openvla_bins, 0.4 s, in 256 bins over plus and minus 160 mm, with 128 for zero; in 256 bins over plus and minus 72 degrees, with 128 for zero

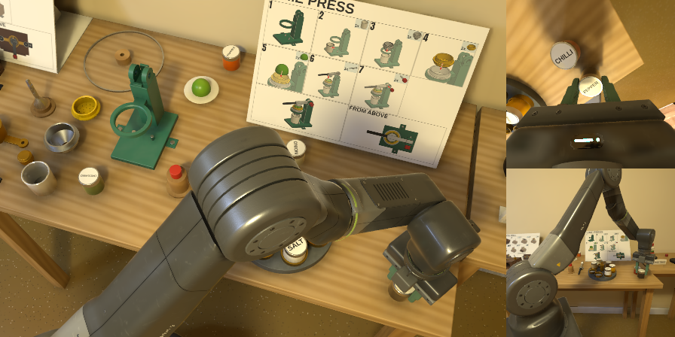R 270 208 929, 0 50 87, 61 69 -39, 41. Base. Camera 957, 0 -50 -87

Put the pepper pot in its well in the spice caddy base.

81 99 107 128 127 126 67 128 128 128
